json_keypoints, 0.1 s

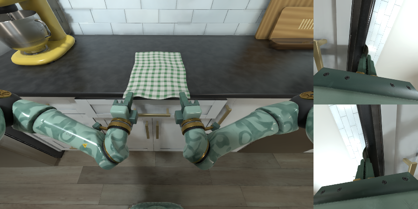R 510 -98 175, 100 9 -2, -2 -1 -100, 2. L 511 102 175, 100 -9 -2, 2 1 100, 2. Base. Head 0 50. Camera 193 0 505, 64 0 -77, 0 -100 0
{"right": {"points": [390.8, -109.0, 177.0, 510.5, -98.2, 186.3, 510.2, -98.4, 163.8]}, "left": {"points": [391.2, 112.5, 177.6, 510.9, 101.8, 186.6, 510.4, 101.7, 164.1]}, "base": [0.0, 0.0, 0.000], "head": [0.000, 0.873]}

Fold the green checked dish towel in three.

{"right": {"points": [390.9, -109.1, 176.8, 510.8, -98.3, 179.8, 509.6, -98.4, 159.5]}, "left": {"points": [391.0, 112.4, 176.9, 510.9, 101.8, 179.5, 509.6, 101.6, 159.1]}, "base": [0.1, 0.0, 0.000]}
